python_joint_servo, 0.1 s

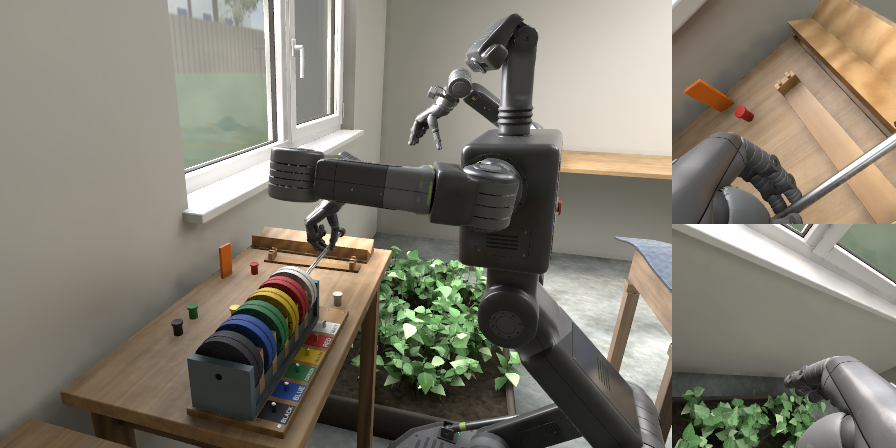R joints 116 97 -73 123 -99 99 -136, 331 -470 304, 0 0 -100, 91 -42 -1, 96, tips 15 -12 123, 21 106 124, 4 106 125, -13 107 122, -28 104 102. L joints 99 21 -101 109 68 -84 101, 438 18 91, -22 -4 -97, -96 -17 22, 5, tips 15 -37 124, 24 -56 125, 5 -56 125, -10 -42 57, -21 -39 54. Torso joints 254. Base. Camera -70 986 534, 42 -85 -33, -89 -45 1
right.servo_j([2.022, 1.701, -1.270, 2.141, -1.735, 1.734, -2.368])
right.gripper.move(0.096)
right.move_thumb(0.015, -0.012, 0.123)
right.move_index(0.021, 0.106, 0.124)
right.move_middle(0.004, 0.106, 0.125)
right.move_ring(-0.013, 0.107, 0.122)
right.move_little(-0.028, 0.104, 0.102)
left.servo_j([1.735, 0.364, -1.754, 1.900, 1.184, -1.468, 1.761])
left.gripper.move(0.005)
left.move_thumb(0.015, -0.037, 0.124)
left.move_index(0.024, -0.056, 0.125)
left.move_middle(0.005, -0.056, 0.125)
left.move_ring(-0.010, -0.042, 0.057)
left.move_little(-0.021, -0.039, 0.054)
torso.move(0.254)
base.move(0.000, 0.000, 0.000)

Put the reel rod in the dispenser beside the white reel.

left.servo_j([1.737, 0.383, -1.754, 1.913, 1.184, -1.464, 1.746])
left.gripper.move(0.000)
left.move_thumb(0.017, -0.054, 0.117)
left.move_index(0.022, -0.046, 0.121)
left.move_middle(0.006, -0.047, 0.121)
left.move_ring(-0.010, -0.042, 0.056)
left.move_little(-0.020, -0.039, 0.054)
